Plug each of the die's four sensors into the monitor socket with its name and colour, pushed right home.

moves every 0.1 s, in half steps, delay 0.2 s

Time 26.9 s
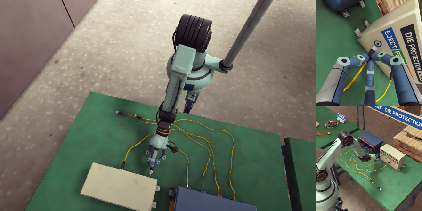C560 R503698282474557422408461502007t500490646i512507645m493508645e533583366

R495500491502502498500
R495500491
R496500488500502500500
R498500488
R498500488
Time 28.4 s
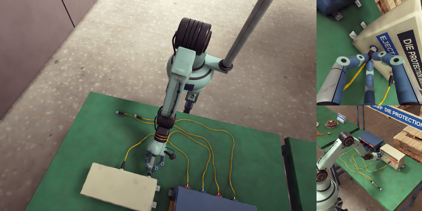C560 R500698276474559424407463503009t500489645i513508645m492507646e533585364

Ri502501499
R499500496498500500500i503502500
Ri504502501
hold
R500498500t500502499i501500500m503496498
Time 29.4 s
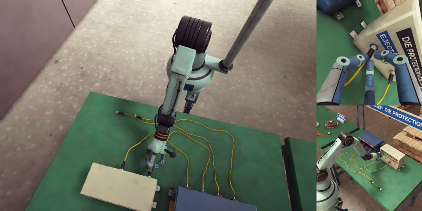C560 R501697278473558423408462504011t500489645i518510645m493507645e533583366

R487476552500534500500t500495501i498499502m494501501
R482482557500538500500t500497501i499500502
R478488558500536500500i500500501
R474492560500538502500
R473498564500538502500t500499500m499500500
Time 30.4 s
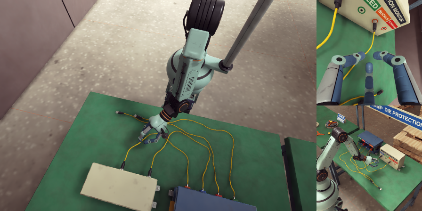C560 R489690311434557452426462556021t500481646i516509646m484509646e540572374

R465520580500538500500
R463522582500538500500
R463526582500536502500
R463530582502536502500
R466532573502536502500
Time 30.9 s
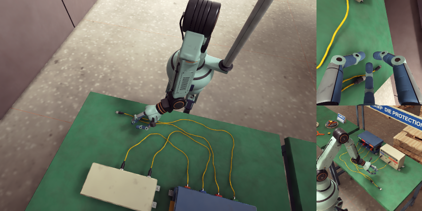C560 R480693332422557475448462576022t500481646i516509646m484509646e537574373

R467536565500536502500
R473538550500530500500
R480534533500524500500
R488524514500516500500
R495514505
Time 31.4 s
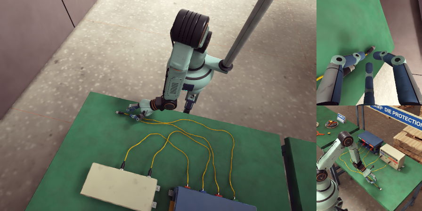C560 R470703354417556504478461589022t500481646i516509646m484509646e530582368

R498504500500502500500
hold
hold
R478504503
R459508508500502500500
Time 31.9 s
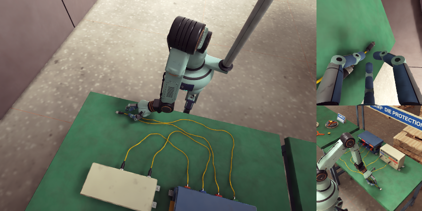C560 R468706356418556510484461591022t500481646i516509646m484509646e528585366

R449518509500506500500
R452526507498506498500
R468526504498504498500
R488520502
R496514501
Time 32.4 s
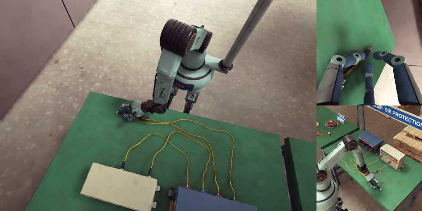C560 R458710358418556513487461591022t500481646i516509646m484509646e521589367

R500510498
Rm499500501
Rm498499501
Rt500498501m497499501
hold
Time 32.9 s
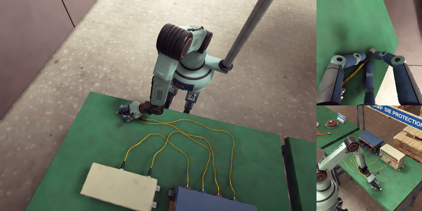C560 R456713358418556513488462592020t500483646i516509646m486510646e519592366

Rt500502501i496498500m501496501
R502504500t500503501m502497501
R504506497t500503501m502496501
Rt500504500i496497500m503496500
R502506500t500500499i498499499m501496499
Rt500504499i494496497m505495497
Rt500504498i493496496m506494496
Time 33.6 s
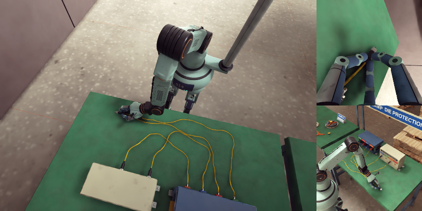C560 R457714358418556513488462592010t500488646i512507647m490508647e519593365

Rt500505498i493496496m507494496
Rt500505498i494497497m508493495
Ri494496496
hold
Ri502501500
R500502500
Rt500506497i502502500
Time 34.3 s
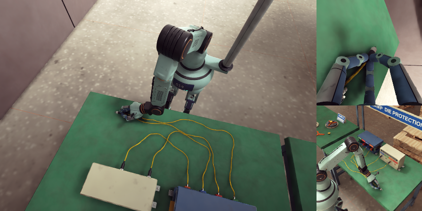C560 R457714358418556513488462592005t500489645i508504644m492507646e519593365

Ri502502500m506493496
Ri502502500
Ri502501500
Ri503501500
hold
hold
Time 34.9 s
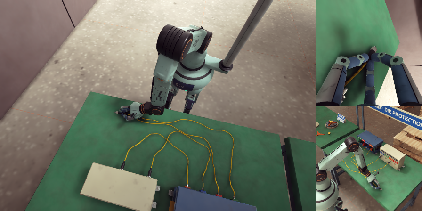C560 R457714358419557513488462592007t500490645i511507644m493508645e519593365

hold
R500490500
R500478498
R501466490500494500500
R499458480500484500500
R498460472500476502500
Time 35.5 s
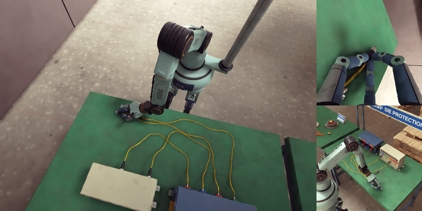C560 R457711357419557512487462592008t500490645i513507644m493508645e520591366

R499462466502468502500
R499468462502466500500
R498472460500466500500
R498478458500464500500
R498482454500464500500
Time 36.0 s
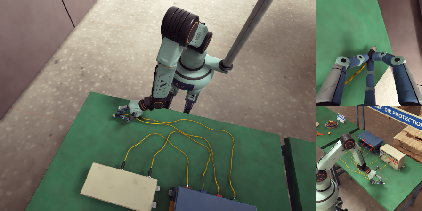C560 R456701347418556491464461585008t500489645i513507644m493508645e522582372

R499484452500466500500
R499486450500466500500
R497488450500464500500
R497490450500464500500
R497492450500466498500
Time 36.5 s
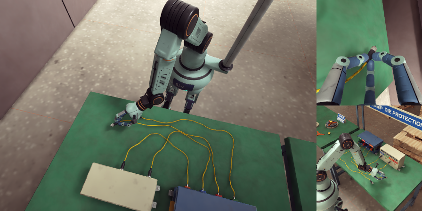C560 R456696334425557465438461568008t500489645i513507644m493508645e522578377

R496494446500466498500
R496496444500464500500
R496498444500464500500
R496500444500464500500
R494502440498464500500
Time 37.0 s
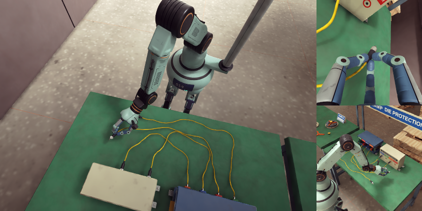C560 R456695318441557443420461545008t500489645i513507644m493508645e518578379

R494504440498464500500
R494508442500466500500
R492510445500468500500
R491510449500470498500
R492508461500476498500
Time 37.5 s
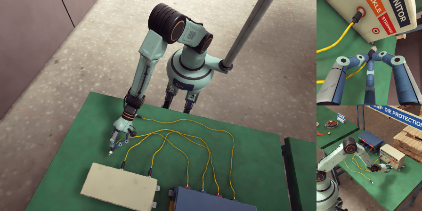C560 R455696302462557427410461517008t500489645i513507644m493508645e512584378

R494506475500482500500
R498504488
hold
hold
R500500500
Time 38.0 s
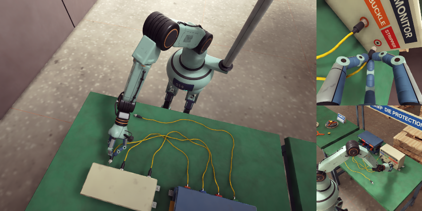C560 R454698294474557422408461502008t500489645i513507644m493508645e507590377

hold
R497500496
R497502490
R496502488
R495502491
R495500491502502500500
R497500490
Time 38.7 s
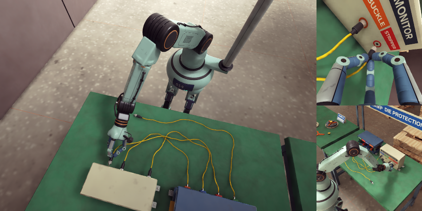C560 R454698292474557422408462502008t500489645i513507644m493508645e507591376

R498498488
R498498488
R496500488
R496500488
R498500484
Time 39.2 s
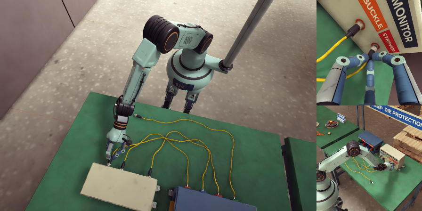C560 R453698290474558423408462502008t500489645i513507644m493508645e507592375

R498500482
R495500480
R495498478i502502500m505494497
R494500475
R495500477
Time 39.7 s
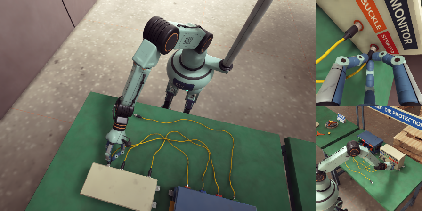C560 R452698288474559423408462502008t500489645i513507644m492507645e507593374

R500502498500500500500i502501500
R500502498498500500500i503501500
Rt500503498
hold
hold
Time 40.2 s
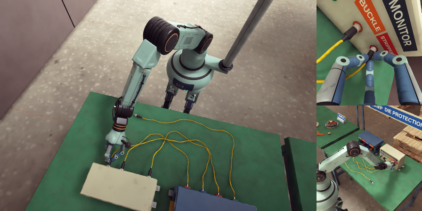C560 R452698287474559424408462502010t500490645i516509644m491507646e508593374

hold
R503500508t500502499i501501500m504496498
R507496521t500501500m501499499
R513486533498506500500t500499500m498500500
R517476538498516500500t500497501i499499500m496502501
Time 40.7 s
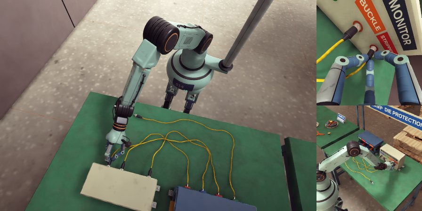C560 R453698289474558423408462502011t500490644i518510644m493507645e508592374

R523472535500526500500t500494501i498499501m492504501
R525476533500532500500t500494501i497498501m493503501
R527482533500534498500t500495502i498499502m494502501
R529488532500534498500t500497501m496501501
R531490532500536500500t500498501i500500501
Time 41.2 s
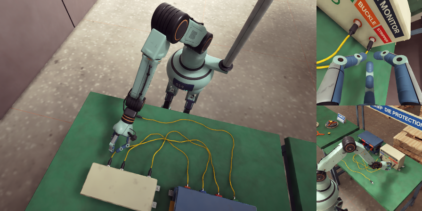C560 R457692298458557429410462522018t500484645i517510645m486509646e515583377

R533492534500536500500
R535496535500536500500
R536498537500536500500t500499500
R536504539502536500500
R538504539500536500500
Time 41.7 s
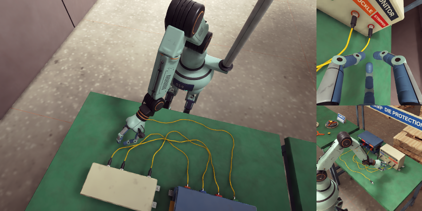C560 R466689309438557447422462550021t500482646i516509646m484510647e526576376

R540508541500538500500
R540510543500538500500
R541512545500536500500
R541514547500536500500
R543516547500536500500
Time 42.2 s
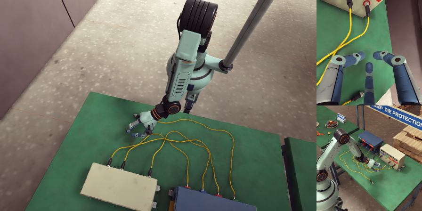C560 R476691321424557470443462573022t500481646i516509646m484510647e536575373

R543520547500538500500
R541522545500538500500
R541524545500536498500
R537526545500536498500
R532530544500536500500
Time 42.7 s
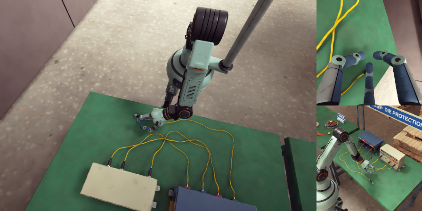C560 R488696335418557497470462588022t500481646i516509646m484510647e544577367

R527534537502534500500
R520534529502530500500
R507528519500524500500
R499524510500516500500
R499514504500508500500
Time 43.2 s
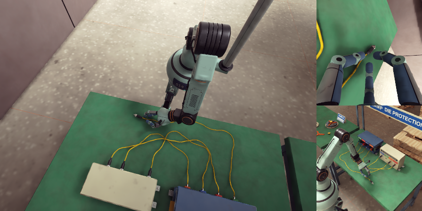C560 R495704346421557522498461592022t500481646i516509646m484510647e547584361

hold
hold
R479502511500502500500
R458508520500502498500
R450518521500504498500
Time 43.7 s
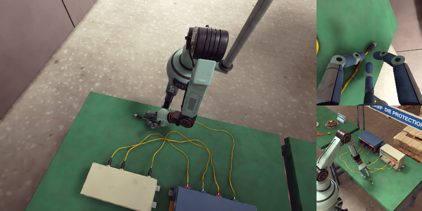C560 R495707347422557526503462592022t500481646i516509646m484510647e547588358

R456524518500506498500
R469524512
R487520508
R496514503
R500510500
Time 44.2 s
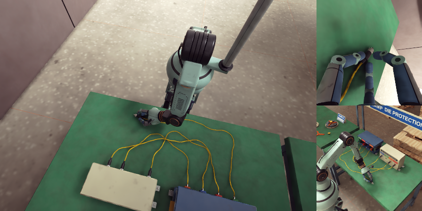C560 R484711352424558529506462592022t500481646i516509646m484510647e538591358

R500506500
Rt500499501
Rt500498501m497499500
hold
Rt500503501i496498500m502496500
R502504500m502497501
R502506498t500503501
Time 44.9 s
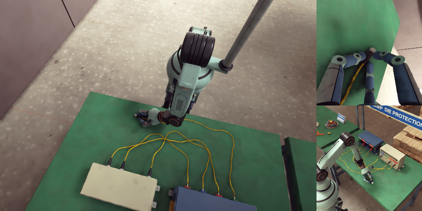C560 R484713352424558529506462592020t500483646i516509646m485511646e537592357

Rt500504500i496498500m502497500
Ri496498500m503496500
Rt500502499i496498498m503496498
Rt500504498i493496496m506494496
Rt500506496i492495494m508493494
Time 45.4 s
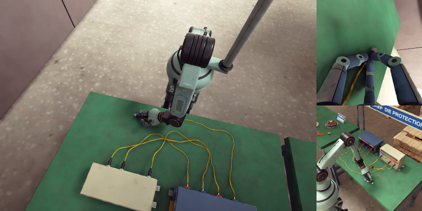C560 R484714352424558529506462592010t500489646i511507647m489508646e538593357

Rt500506497i494496496m507494495
Rt500507497i494496497m507494496
hold
Rt500506497i502501500
hold
hold
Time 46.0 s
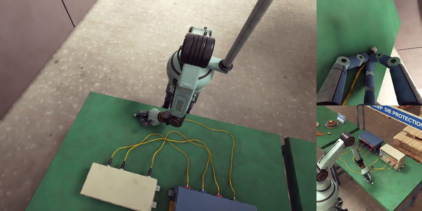C560 R484714352424558529506462592004t500490645i508504644m491507645e538593357

Ri503501500
hold
Ri502501500
Ri502502500m505493497
hold
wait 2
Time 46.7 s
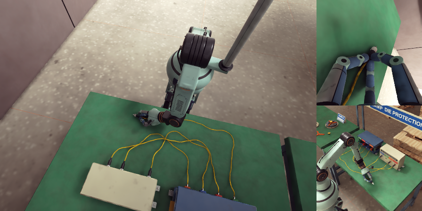C560 R484714352424558529506462592007t500490645i512506644m492508645e537593357

R502490498
R501478496500498500500
R501468490500492500500
R502460484500484500500
R503462475500474500500
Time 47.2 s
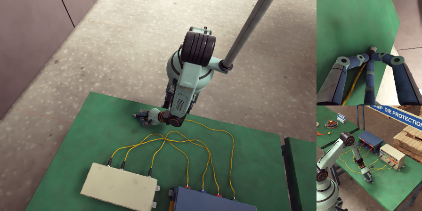C560 R484712351424558529506462592008t500490645i513508644m492508646e538591358

R503464467500468500500
R503470465500466500500
R503474463500464500500
R502478459500462500500
R502482459500464500500
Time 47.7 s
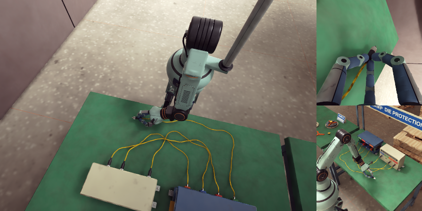C560 R485702343420559510483462591008t500490645i513508644m492508646e541582364

R502484457500464500500
R502486455500464500500
R504488453500464500500
R504490453498464500500
R503492451498462500500
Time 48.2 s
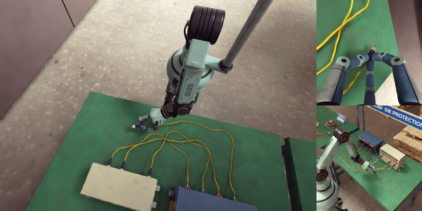C560 R485697331421559482453462579008t500490645i513508644m492508646e541577369

R501492451500462500500
R501494451500464500500
R501496449500464500500
R501498447500464500500
R500500445500462498500
